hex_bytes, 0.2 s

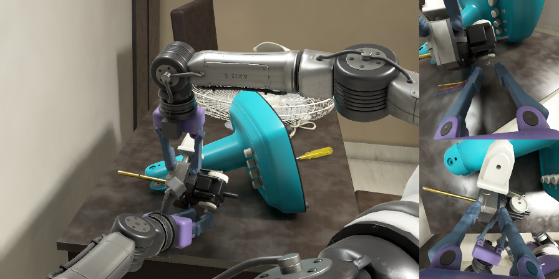R -33 463 997, 8 97 21, 94 0 -35, 33. L -1 546 929, 51 26 82, 86 -14 -49, 22. Camera 583, 1 38 92, 100 -4 0

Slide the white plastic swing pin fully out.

800800800800800800FF78018058AE8058037EFC76
